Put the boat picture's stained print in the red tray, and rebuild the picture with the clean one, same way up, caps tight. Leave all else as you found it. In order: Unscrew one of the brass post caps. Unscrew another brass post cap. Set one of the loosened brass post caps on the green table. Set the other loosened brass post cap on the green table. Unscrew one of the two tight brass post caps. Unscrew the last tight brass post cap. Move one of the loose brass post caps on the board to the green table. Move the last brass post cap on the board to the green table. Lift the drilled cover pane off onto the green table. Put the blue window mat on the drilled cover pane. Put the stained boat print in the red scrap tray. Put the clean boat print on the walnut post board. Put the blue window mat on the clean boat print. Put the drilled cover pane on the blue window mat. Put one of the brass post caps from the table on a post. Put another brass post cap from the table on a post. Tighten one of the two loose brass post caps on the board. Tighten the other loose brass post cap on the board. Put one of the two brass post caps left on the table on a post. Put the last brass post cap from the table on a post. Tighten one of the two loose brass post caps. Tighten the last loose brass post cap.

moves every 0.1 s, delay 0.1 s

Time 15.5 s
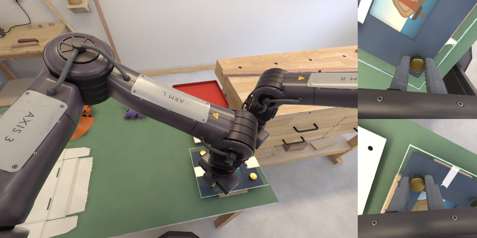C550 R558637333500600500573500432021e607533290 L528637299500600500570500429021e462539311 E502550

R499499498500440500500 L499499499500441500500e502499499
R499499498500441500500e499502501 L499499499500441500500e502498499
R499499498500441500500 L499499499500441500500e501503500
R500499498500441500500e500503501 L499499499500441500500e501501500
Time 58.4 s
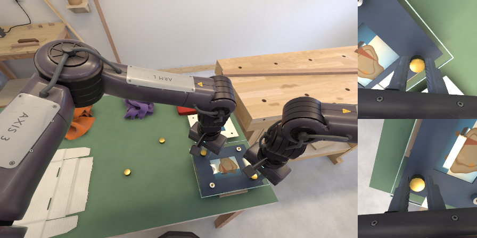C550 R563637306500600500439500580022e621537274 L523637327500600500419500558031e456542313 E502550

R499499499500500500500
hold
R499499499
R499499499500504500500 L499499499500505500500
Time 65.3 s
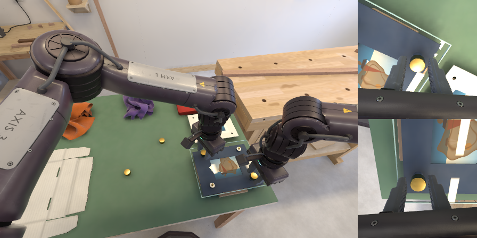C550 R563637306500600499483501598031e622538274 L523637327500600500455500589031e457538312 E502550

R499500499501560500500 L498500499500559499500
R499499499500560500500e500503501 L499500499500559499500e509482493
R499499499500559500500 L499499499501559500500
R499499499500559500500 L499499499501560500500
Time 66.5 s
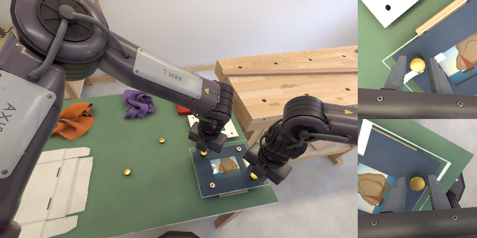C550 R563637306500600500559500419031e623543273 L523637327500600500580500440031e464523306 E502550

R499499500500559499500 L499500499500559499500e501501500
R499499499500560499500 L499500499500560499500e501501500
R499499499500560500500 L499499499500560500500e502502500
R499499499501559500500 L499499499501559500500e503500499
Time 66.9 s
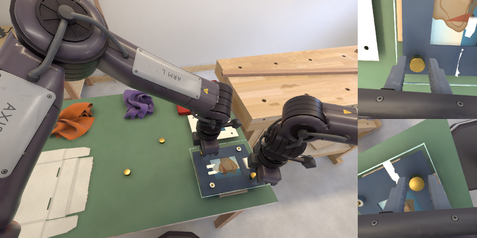C550 R563637306501600499473500404031e623544273 L523637327500600500503500400031e464523307 E502550

R499500499500559500500 L499499499501559500500e500503501
R499499499500559500500 L499499499500559500500e501501500
R499499499500559500500 L499499499500559500500
R499499499500555500469 L499499499500555500469
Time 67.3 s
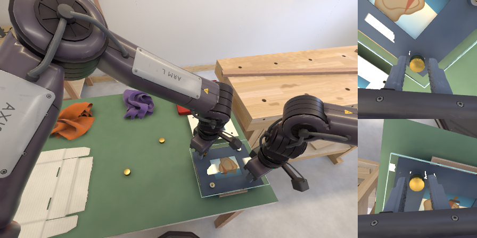C550 R563636306500600500408500460031e623545272 L523637327500600500424500435031e464523306 E502550

R499499498500535500500 L499499499500535500500
R499499499
L498500499500502500500
hold
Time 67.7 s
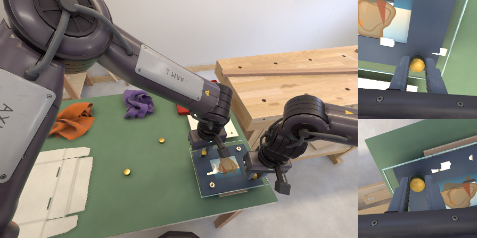C550 R563636306500600500400500501022e623547272 L523636327500600500404500472022e467519304 E502550

hold
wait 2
R499500500500476500500e498495502 L499500499500475500500e490518511
R499500500500451500500 L499500499500450500500
R498500500500441500500 L499500499500441500500
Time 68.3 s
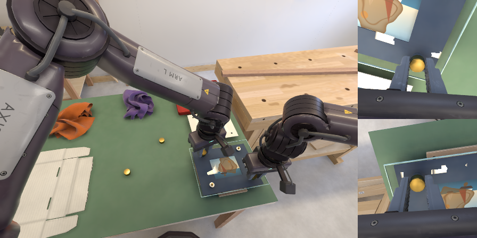C550 R563636306500600499403500476021e623546273 L523636327500600500414500449022e464522306 E502550

R499500499500441500500 L499500499500440500500
R499500499500440500500e500496501 L499500499500440499500
R498500499500440500500 L499500499500440499500
R498500498500440500500 L499500499500440499500
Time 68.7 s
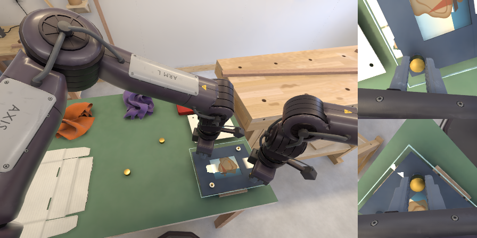C550 R563637306501600500458500409021e623545273 L523637327500600500486500401022e459530310 E502550

R498500498500441500500e499497501 L499500499500441499500e496515504
R498500498499441500500 L500500499500441500500
R498500498499441500500 L500500499500441500500
R498500498499441501500e499496501 L500500498500441499500e498511502
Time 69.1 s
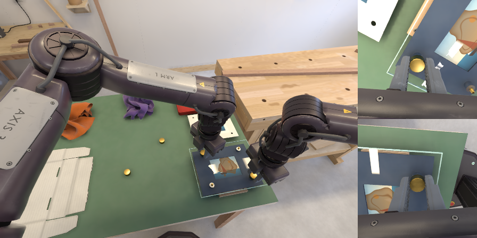C550 R563636306501600500544499410021e623543273 L523636327500600500569500427022e457537312 E502550

R498500497499440501500 L500500498500441499500e501502500
R499500497500440500500 L500500498500441499500e501501500
R499500497500441500500 L500500498500441500500e502502500
R499500498499441500500 L500500498500441500500e501501500
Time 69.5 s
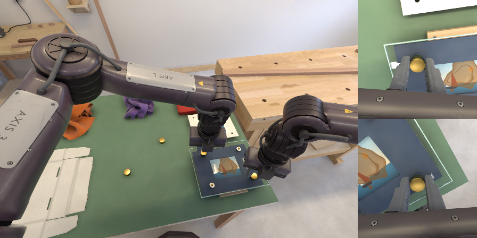C550 R563636306500600500598500479021e623542273 L523636327500600500600500508022e456539312 E502550

R499500497499441500500 L500500498500441499500e500501500
R500500497499441500500 L500500498500441499500e501501500
R500500498499440500500 L500500498500440499500e501500500
R500500498500440500500 L500500499500440500500e501502500
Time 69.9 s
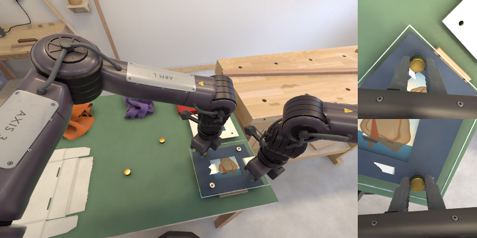C550 R563636306500600500578500563021e622540273 L523636327500600500556500583022e456539312 E502550

R500500498500441500500 L500500499500441500500e502503500
R501500498499441500500 L500500499500441499500e501501500
R501500498499441499500 L500500499500441499500e501500500
R501500498500441499500 L500500499500441500500e501501500
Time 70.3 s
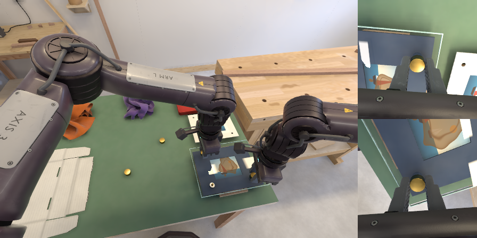C550 R563636306500600500500500600021e622538274 L523636327500600500470500596022e456540312 E502550

R501499499500444500510 L500500499500444500510
R501500499499465500500 L500500499500465500500
R500500499500488499500 L500500499500488500500
hold
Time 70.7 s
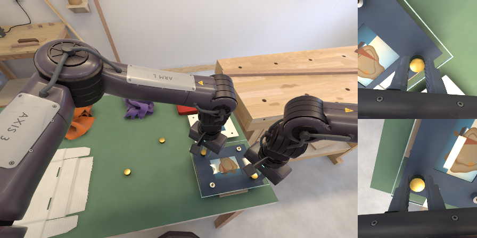C550 R563636306500600499440500580021e622537274 L524636327500600500419500559027e456542313 E502550

hold
hold
R499498499500504500500 L498499499500504499500
R499498499500525500500 L498499499500525499500e504489498
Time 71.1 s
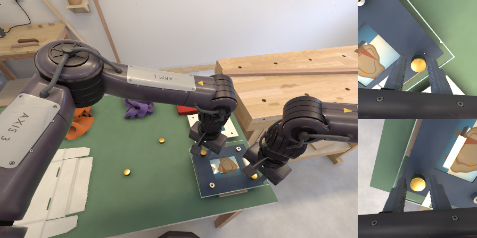C550 R563636306500600500440500580031e621537274 L523637327500600500419500559032e455542313 E502550

R499499499500547500500 L498499499501547500500
R499500499500557500500 L499498499501557500500
R499500499500559500500e500503501 L500499499500559500500
R499499499500560499500 L500499500500559500500
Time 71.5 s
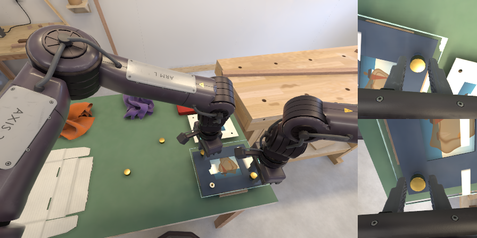C550 R563636306500600499505501600031e622539274 L523636327500600500476500597032e457536312 E502550

R499499500501559499500 L499499499500559500500e509483494
R499499499501559500500 L499500499500559500500
R499499498500560500500e501503499 L499499499501559500500e512482492
R499499499500559500500 L499499499501559500500
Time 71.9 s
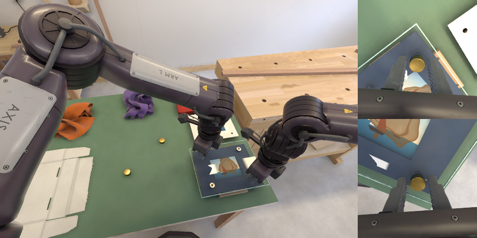C550 R563636306500600500581500558031e622540273 L523637327500600500560500580032e461529309 E502550

R499499500500559499500 L498499499500559500500e508490494
R499500499500559499500 L499500499500559500500e504496497
R499500499501559500500 L499499499500559500500e502499499
R499499499501560500500 L499499499500559500500e501500500
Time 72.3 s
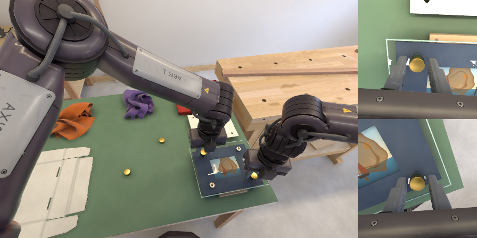C550 R563636306500600499596499474031e622542274 L523636327500600500600500503032e464523307 E502550

R499499499500560500500 L499499499500559500500e501501500
R499499499500559500500 L499499499500560500500e500502501
R499499499500559499500 L499500499500560500500e500503501
R499499499500559499500 L499500499500559500500e501501500
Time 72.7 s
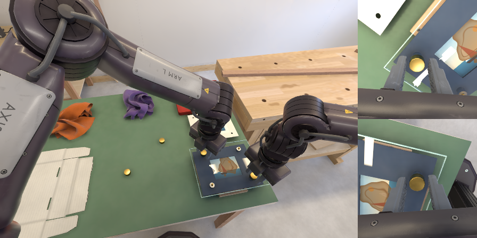C550 R563636306500600500529499404031e623544273 L523636327500600500555500417032e464523307 E502550

R499500499500559500500 L499499499500559500500e502500499
R499499499501559500500 L499499499500559500500e501500500
R500499499500559500500 L499499499500559500500e500504502
R499499499500560500500 L499499499500559500500e500503501
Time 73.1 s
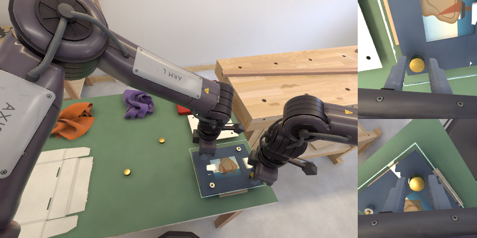C550 R563636306500600500453500412031e623545273 L523637327500600500481500402032e464523306 E502550

R499499499500560499500e499499502 L499500499500559500500e501502500
R499499499500559499500e497494504 L499500499500559500500
R499499500500555500468 L499499499500555500468
R499499499500535500500 L499499499500535500500
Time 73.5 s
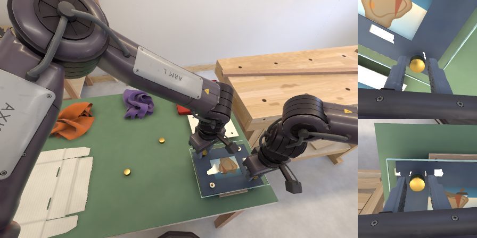C550 R563636306501600499402501481031e623544273 L523636327500600500412500453032e465522306 E502550

L499499499500512500500
hold
hold
L499499499
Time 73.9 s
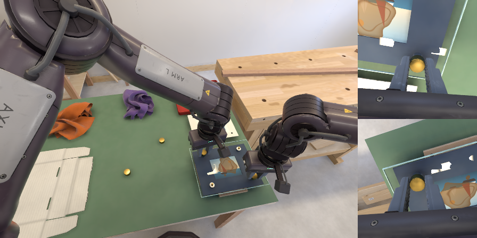C550 R563636306500600499400500501021e623544273 L523636327500600500404500472022e466519304 E502550

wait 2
R499500499500475500500e499496501 L499499499500476499500e491514509
R499500499500450500500 L499499499500451499500e483526516
R499500499500442500500 L499499499500441499500
R499500499500441501500 L499499499500440499500
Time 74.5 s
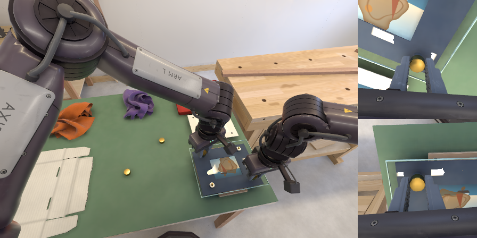C550 R563636306501600499406500465021e623543273 L523636327500600500420500440022e463525307 E502550

R499500499500441501500 L499499499500441500500
R499500499500441500500e497496503 L499499499500441500500
R499500499500441500500 L499499499500441500500
R499500498500441500500 L499499499500441500500e497513503
